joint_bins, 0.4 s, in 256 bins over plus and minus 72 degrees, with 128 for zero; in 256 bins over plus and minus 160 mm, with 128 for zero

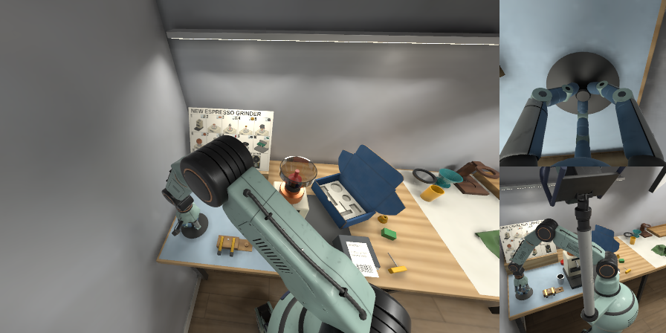R joints -35 51 88 -5 36 9, 445 332 827, 0 1 -100, 86 50 1, 18, tips 0 -16 147, 14 8 147, -17 10 146. Torso joints 304. Base. Camera 47 187 1557, 66 -20 -72, -29 -96 0

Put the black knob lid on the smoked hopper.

128 122 130 128 132 128 7 128 128 128 128 128 128 128 128 128 128 128 128 128
